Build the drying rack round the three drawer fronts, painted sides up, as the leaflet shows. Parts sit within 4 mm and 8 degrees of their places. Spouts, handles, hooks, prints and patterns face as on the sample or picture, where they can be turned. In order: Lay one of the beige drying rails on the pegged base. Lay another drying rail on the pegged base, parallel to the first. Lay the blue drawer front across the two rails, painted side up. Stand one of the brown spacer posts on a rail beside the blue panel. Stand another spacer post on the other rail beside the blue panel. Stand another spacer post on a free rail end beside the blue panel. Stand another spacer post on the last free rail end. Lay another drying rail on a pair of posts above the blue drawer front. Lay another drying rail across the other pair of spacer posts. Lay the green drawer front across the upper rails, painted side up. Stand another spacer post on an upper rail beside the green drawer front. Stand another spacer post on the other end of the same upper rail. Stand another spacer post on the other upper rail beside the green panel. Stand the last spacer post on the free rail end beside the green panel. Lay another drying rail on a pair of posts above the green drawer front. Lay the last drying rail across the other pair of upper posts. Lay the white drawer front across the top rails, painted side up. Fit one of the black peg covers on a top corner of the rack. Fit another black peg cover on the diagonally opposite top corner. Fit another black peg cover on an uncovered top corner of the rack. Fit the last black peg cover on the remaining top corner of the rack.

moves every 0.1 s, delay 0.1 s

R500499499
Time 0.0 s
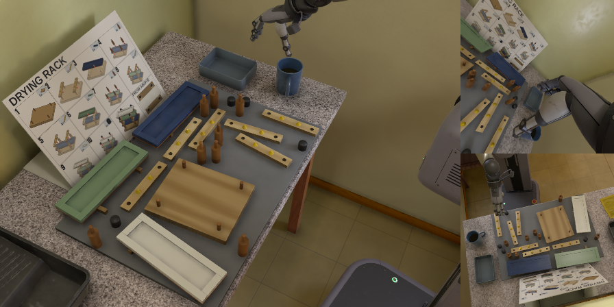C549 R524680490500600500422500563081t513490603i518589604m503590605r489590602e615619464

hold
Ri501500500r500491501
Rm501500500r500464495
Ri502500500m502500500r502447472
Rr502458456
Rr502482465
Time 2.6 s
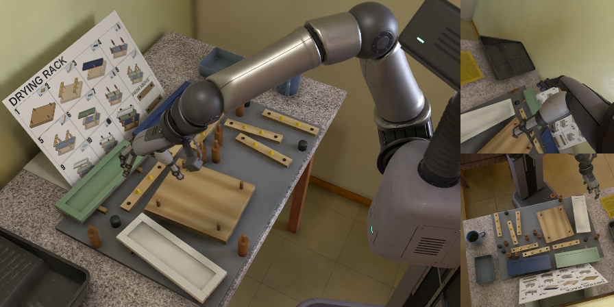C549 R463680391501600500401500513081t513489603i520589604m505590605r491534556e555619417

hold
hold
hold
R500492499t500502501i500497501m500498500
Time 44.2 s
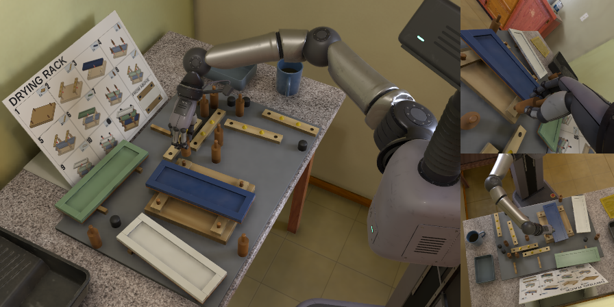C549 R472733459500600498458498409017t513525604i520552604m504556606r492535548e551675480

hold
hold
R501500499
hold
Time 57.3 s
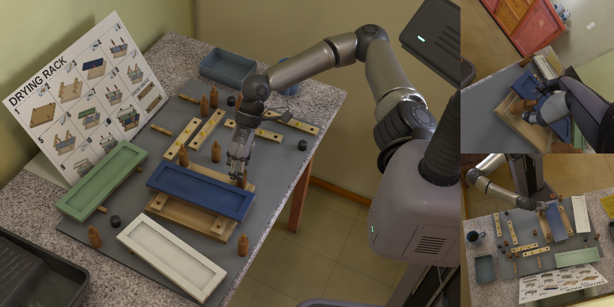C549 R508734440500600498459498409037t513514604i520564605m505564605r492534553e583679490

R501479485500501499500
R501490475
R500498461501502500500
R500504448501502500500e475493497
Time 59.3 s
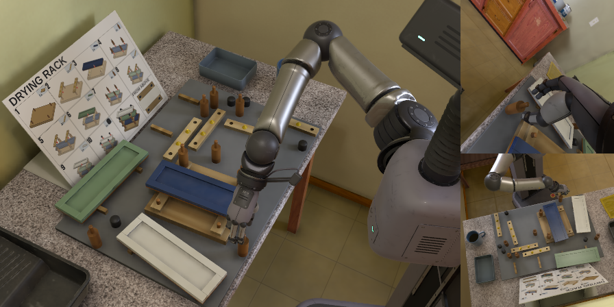C549 R508738397500600500452500412038t513514604i520564605m506564605r492534555e552670479

R500528499500501501500
R501529499
R500524499
R500516499
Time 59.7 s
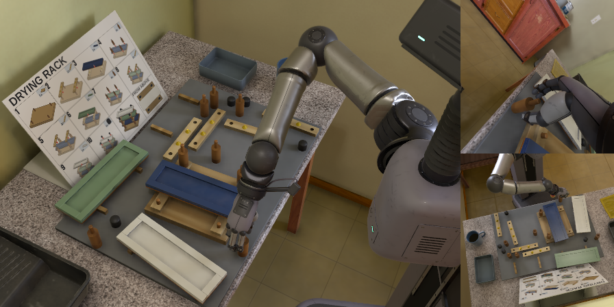C549 R508746397500600500451500413038t513514604i520564605m506564605r492534555e550673478

hold
hold
hold
hold
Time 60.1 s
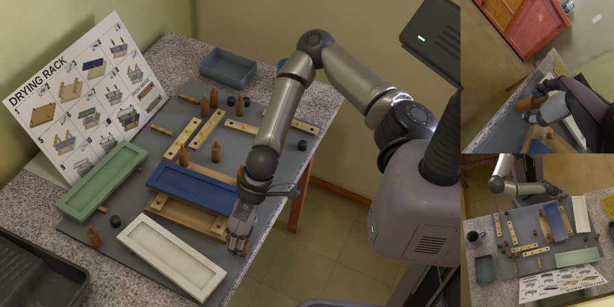C549 R508750397500600500451500413038t513514604i520564605m506564605r492534555e549674478

Rt500504500i500496500m500496500
Rt500505500i500495500m500495500
Rt500505500i500495500m500495500
Rt500504500i500495500m500495500
Rt500504500i500495500m500495500
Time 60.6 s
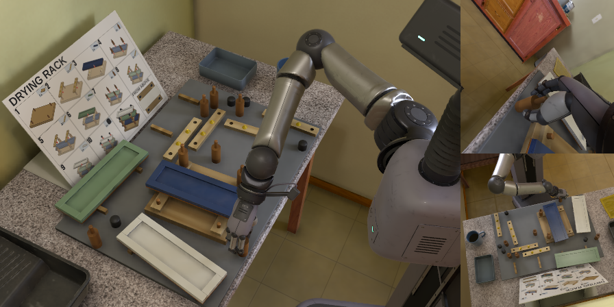C549 R508750397500600500451500413028t513519604i520559605m506559605r492534555e549674478

Rt500504500i500495500m500495500
Rt500504500i500495500m500495500
Rt500501500i500499500m500499500
Rt500510498i499496499m499496498r500500499
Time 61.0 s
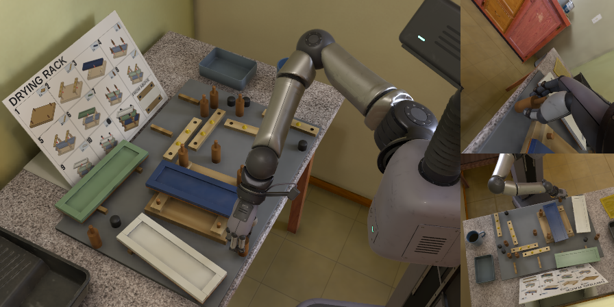C549 R508750397500600500451500413021t513521605i520554606m506554606r492534555e549674478

Rt501519494i499492497m499492496r500500498
R501499499t502525491i498488496m499489495r500500497
R500492499t503523491
R499483500t503523491i498487495m500488495r500500498
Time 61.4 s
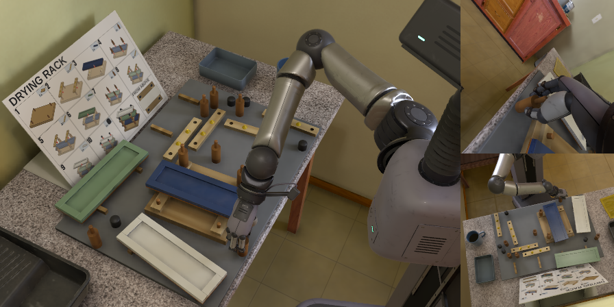C549 R508749397500600500451500413018t512524604i520554605m505554605r492534553e549674478

R491471507500503500500t503523492r500500498e512490507
R482462515499507500500r500500498
R474461524499510501500
R469465528499512501500i497487496r500500498
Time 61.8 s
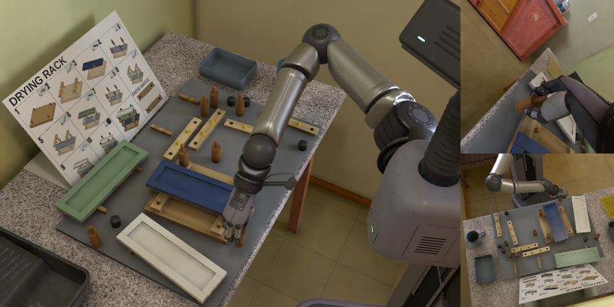C549 R504741400500600500448499415017t513523604i521554605m505553605r492534550e552672479

R471476527499511501500
R475488522499510501500
R483501514r500501499
R491510507
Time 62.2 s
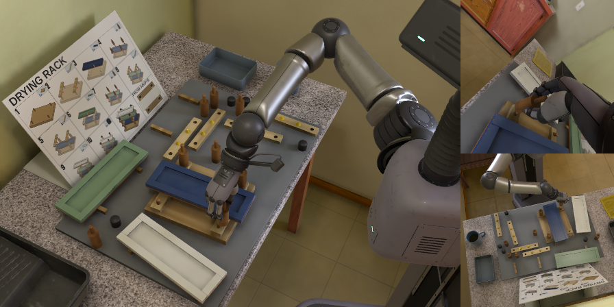C549 R495733408498600498438498422017t513524604i520554605m505553605r492534549e556669482

R497511502
R500507500500501500500r500501499
hold
hold
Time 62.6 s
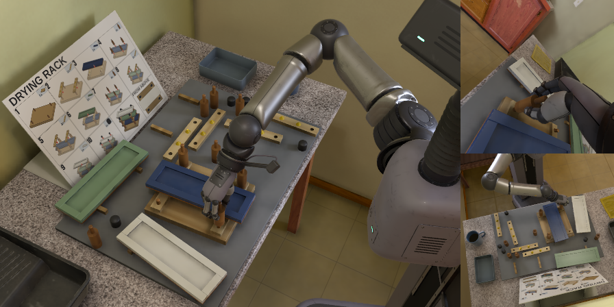C549 R494736410498600498436497423017t513524604i520554605m505553605r492535548e556670481

hold
R499501500500500499500
R499503500
R499505500
R499507500
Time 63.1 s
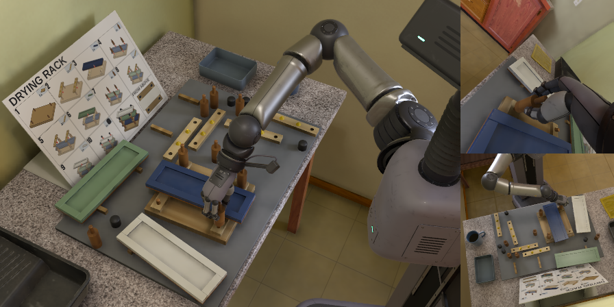C549 R494737410499600498436498423017t513524604i520554605m505553605r492535547e556670481

R500509499
R500510499
R500510499
R500510499
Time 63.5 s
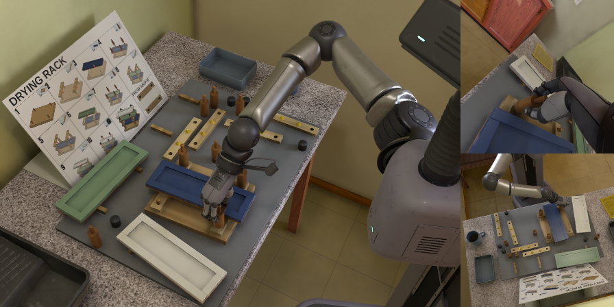C549 R493739410499600498436498423017t513524604i520554605m505553605r492535547e555671481

R500510499500500499500
R500510500
hold
hold
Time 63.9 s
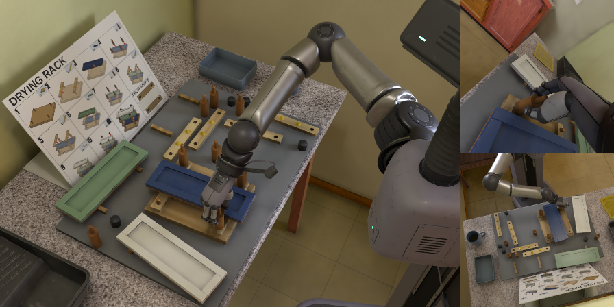C549 R493742410499600498436498423017t513524604i520554605m505553605r492535547e554672481

hold
R501503499t501518494i499490497m500492497r500501500
R501502499t500506499i500496499m500497499r500501500
Rt500499500i500501500m500501500r500499500
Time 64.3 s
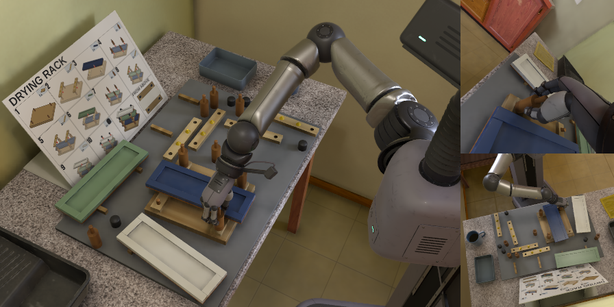C549 R493742410499600498436498423018t513523604i520554605m505553605r492536547e554672481

Rt500498500i499502500m500502500r500499500
Rt500497500i499504500m500504500
R500499499t500496500i500504500m500504500
R500491499t500493500i500508500m500509500r500499504
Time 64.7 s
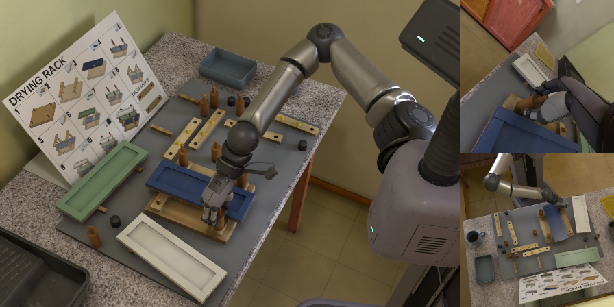C549 R494743410500600498436498423024t513520604i520557606m505556605r492535547e554672481

R500481499t500495500i500506500m500507500e506497503
R500466500r500499505e510492504
R501455501r500500505e513489505
R501456502e513489505
